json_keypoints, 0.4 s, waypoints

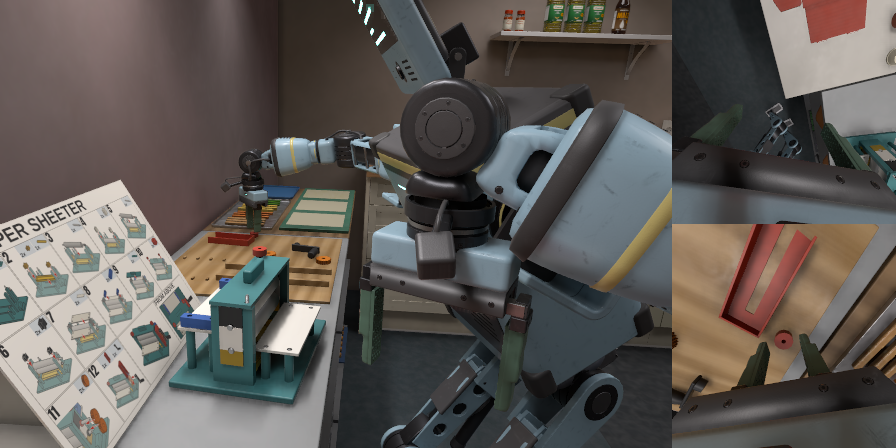R 401 -707 46, -1 0 -100, 36 -93 0, 42. L 329 418 240, 0 0 -100, 70 -71 0, 110. Base. Camera 506 747 471, -24 -93 -27, -97 24 3
{"right": {"points": [402.4, -707.5, 165.5, 390.3, -678.2, 45.7, 412.5, -736.5, 45.4]}, "left": {"points": [329.1, 417.8, 359.7, 374.5, 372.1, 239.4, 282.9, 464.3, 240.1]}, "base": [0.0, 0.0, 0.000]}

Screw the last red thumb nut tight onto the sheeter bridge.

{"right": {"points": [399.9, -708.1, 147.1, 388.8, -678.6, 27.2, 411.0, -736.9, 27.0]}, "left": {"points": [329.3, 417.8, 359.5, 374.7, 372.1, 239.2, 283.1, 464.4, 239.9]}, "base": [0.1, 0.1, 0.000]}
